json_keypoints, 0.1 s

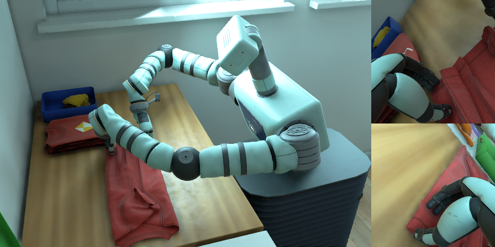R 503 -135 795, 0 1 -100, 0 100 1, 33, tips 12 16 104, 18 62 105, 3 61 105. L 631 -140 795, 0 1 -100, 0 100 1, 32, tips 12 -17 104, 17 -62 105, 3 -61 105. Base. Camera 677 906 1536, -24 -81 -53, -96 29 0
{"right": {"points": [503.5, -136.9, 914.7, 503.2, -161.7, 794.3, 503.1, -109.0, 795.0], "thumb": [12.2, 16.0, 104.2], "index": [17.6, 61.5, 105.0], "middle": [3.1, 61.1, 104.9]}, "left": {"points": [631.0, -140.5, 915.3, 631.1, -113.4, 795.5, 631.1, -165.8, 795.1], "thumb": [12.2, -16.6, 104.5], "index": [17.3, -62.0, 105.0], "middle": [3.2, -61.4, 105.2]}, "base": [0.0, 0.0, 0.000]}

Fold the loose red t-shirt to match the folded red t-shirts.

{"right": {"points": [504.3, -132.5, 912.0, 503.6, -152.9, 791.7, 503.6, -108.8, 792.4], "thumb": [13.2, 20.9, 104.2], "index": [17.6, 57.8, 105.0], "middle": [3.1, 57.3, 104.9]}, "left": {"points": [632.4, -136.2, 910.5, 632.3, -112.7, 790.8, 632.3, -156.2, 790.2], "thumb": [13.2, -21.4, 104.5], "index": [17.3, -58.1, 104.9], "middle": [3.3, -56.6, 105.0]}, "base": [-0.1, 0.0, 0.000]}
